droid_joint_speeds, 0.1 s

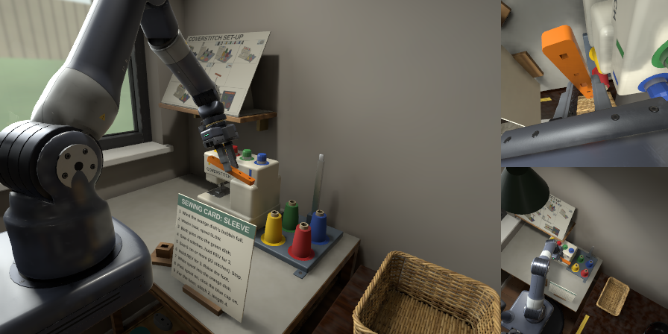R joints -18 41 86 -29 63 116, 513 45 241, 3 -44 -90, 99 11 -2, 24. Torso joints 580. Base. Camera -62 -491 520, 73 59 -33, 64 -77 4

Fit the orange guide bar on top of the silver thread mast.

[0.43, -0.21, -0.13, 0.05, -0.04, -0.70, 0.84, 0.000, 0.000, 0.000, 0.00]
